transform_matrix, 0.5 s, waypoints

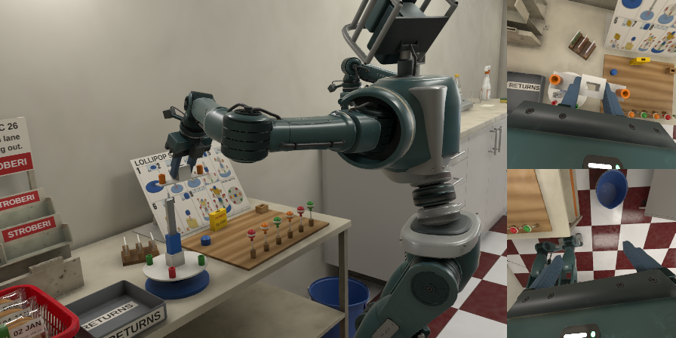R 307 -383 318, 0 0 -100, 0 -100 0, 110. L 532 302 292, 51 -14 -85, -27 -96 0, 37. Base. Camera -250 1166 565, 52 -82 -24, -85 -53 -6
right matrix: 1.000 0.000 0.000 0.307 0.000 -1.000 0.000 -0.383 0.000 0.000 -1.000 0.318; gripper: 0.110
left matrix: 0.819 -0.266 0.509 0.532 -0.223 -0.964 -0.144 0.302 0.529 0.004 -0.849 0.292; gripper: 0.037
base: 0.000 0.000 0.000

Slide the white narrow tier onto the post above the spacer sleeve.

left matrix: 0.816 -0.262 0.514 0.519 -0.224 -0.965 -0.137 0.370 0.532 -0.003 -0.847 0.277; gripper: 0.031
